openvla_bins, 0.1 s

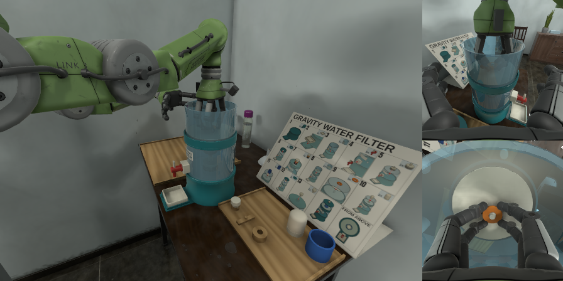R -2 -48 622, -1 91 42, -56 34 -76, 15, tips 19 -16 146, 18 15 146, -18 17 146, -18 -17 146. L -75 -113 671, 71 44 -54, -69 30 -66, 126, tips 19 92 135, 18 -92 135, -18 -92 135, -18 92 135. Base. Camera 471, 1 -91 -42

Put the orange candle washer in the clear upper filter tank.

128 128 128 128 128 128 37 128 126 128 128 130 128 128 130 128 128 127 128 128 128 128 128 128 128 255 128 128 128 128 128 128 128 128 128 128 128 128 128 128 128
